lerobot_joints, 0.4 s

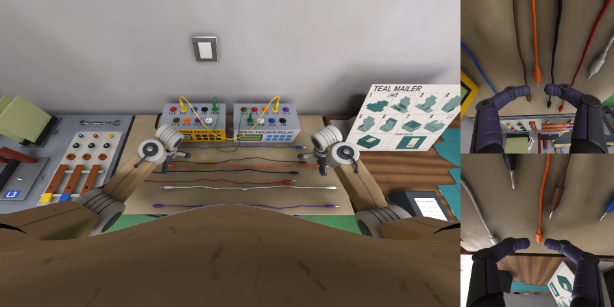R joints 7 19 -13 92 -12 -99 23, 344 -400 33, -1 -39 -92, 100 -2 0, 21, tips 0 -19 130, 0 18 130. L joints 15 13 -33 88 -4 -105 32, 352 287 34, 0 39 -92, -100 1 1, 21, tips 0 19 130, 0 -18 131. Torso joints 671. Base. Head 0 63. Camera 78 -1 670, 45 0 -89, 0 -100 0
{"right_j1.pos": 7.1, "right_j2.pos": 19.4, "right_j3.pos": -12.9, "right_j4.pos": 91.6, "right_j5.pos": -11.9, "right_j6.pos": -99.2, "right_j7.pos": 23.0, "right_grip.pos": 17, "right_thumb_x.pos": 0.0, "right_thumb_y.pos": -19.3, "right_thumb_z.pos": 129.6, "right_index_x.pos": 0.0, "right_index_y.pos": 18.4, "right_index_z.pos": 130.5, "left_j1.pos": 14.9, "left_j2.pos": 13.3, "left_j3.pos": -32.6, "left_j4.pos": 87.9, "left_j5.pos": -4.4, "left_j6.pos": -104.8, "left_j7.pos": 31.7, "left_grip.pos": 16, "left_thumb_x.pos": 0.0, "left_thumb_y.pos": 19.0, "left_thumb_z.pos": 130.2, "left_index_x.pos": 0.0, "left_index_y.pos": -18.2, "left_index_z.pos": 130.9, "t1.pos": 671.2, "forward.pos": 0.0, "left.pos": 0.0, "turn_left.pos": 0.0, "pan.pos": 0.0, "tilt.pos": 63.0}

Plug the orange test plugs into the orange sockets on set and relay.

{"right_j1.pos": 7.4, "right_j2.pos": 19.9, "right_j3.pos": -11.8, "right_j4.pos": 89.5, "right_j5.pos": -12.1, "right_j6.pos": -97.3, "right_j7.pos": 22.0, "right_grip.pos": 17, "right_thumb_x.pos": 0.0, "right_thumb_y.pos": -19.2, "right_thumb_z.pos": 129.6, "right_index_x.pos": 0.0, "right_index_y.pos": 18.3, "right_index_z.pos": 130.5, "left_j1.pos": 15.0, "left_j2.pos": 13.2, "left_j3.pos": -33.2, "left_j4.pos": 86.1, "left_j5.pos": -4.2, "left_j6.pos": -103.1, "left_j7.pos": 32.2, "left_grip.pos": 16, "left_thumb_x.pos": 0.0, "left_thumb_y.pos": 19.7, "left_thumb_z.pos": 130.3, "left_index_x.pos": 0.0, "left_index_y.pos": -18.5, "left_index_z.pos": 131.0, "t1.pos": 671.2, "forward.pos": 0.2, "left.pos": 0.0, "turn_left.pos": 0.0, "pan.pos": -0.2, "tilt.pos": 62.8}
